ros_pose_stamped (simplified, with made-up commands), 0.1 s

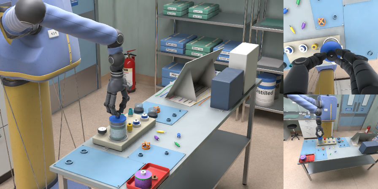R 668 -214 148, 0 0 -100, -20 -98 0, 21, tips 0 -22 176, 15 21 178, -15 21 178. Base. Camera 1766 -1876 1052, -46 80 -38, 87 50 0
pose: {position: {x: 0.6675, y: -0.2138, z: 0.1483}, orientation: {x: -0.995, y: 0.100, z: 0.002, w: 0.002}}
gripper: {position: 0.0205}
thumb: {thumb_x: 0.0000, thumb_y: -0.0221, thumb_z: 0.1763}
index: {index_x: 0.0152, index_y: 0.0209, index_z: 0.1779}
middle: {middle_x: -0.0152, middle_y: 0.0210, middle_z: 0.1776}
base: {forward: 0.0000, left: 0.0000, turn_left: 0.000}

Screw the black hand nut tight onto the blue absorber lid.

pose: {position: {x: 0.6687, y: -0.2151, z: 0.1488}, orientation: {x: -0.948, y: 0.317, z: 0.000, w: -0.001}}
gripper: {position: 0.0058}
thumb: {thumb_x: 0.0000, thumb_y: 0.0058, thumb_z: 0.1633}
index: {index_x: 0.0152, index_y: -0.0017, index_z: 0.1690}
middle: {middle_x: -0.0152, middle_y: 0.0005, middle_z: 0.1698}
base: {forward: 0.0001, left: 0.0000, turn_left: 0.000}
